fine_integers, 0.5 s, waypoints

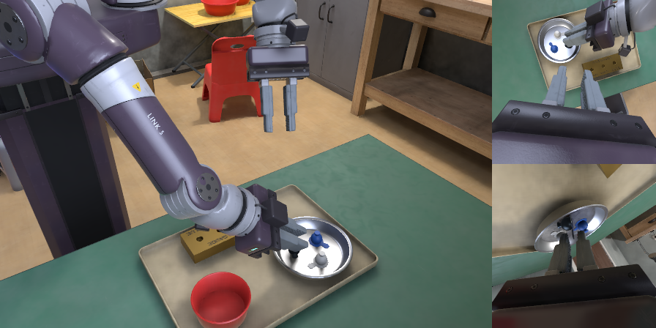R 551 204 51, 21 71 -67, -77 54 34, 14. L 448 247 204, 42 -26 -87, -52 -86 0, 26. Camera 860 -134 531, -64 49 -59, 61 80 0
55092,20352,5067,-9781,22769,8466,1363,44780,24686,20403,28003,-7788,7437,2597

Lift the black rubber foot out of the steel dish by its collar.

55127,20345,5557,-10201,22548,8309,0,44840,24593,20407,27888,-7681,7297,2597
